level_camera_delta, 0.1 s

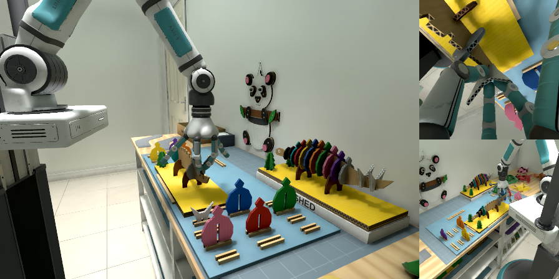R -29 235 675, -2 100 -3, 41 -2 -91, 13, tips 0 -14 146, 109 -35 133, 9 12 146, -9 12 147, -111 -36 131. Base. Camera 371, 0 22 97, 100 1 0

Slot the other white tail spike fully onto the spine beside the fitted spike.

R500498500500500500499t500499499i503499496m500500500r500500500l498500499
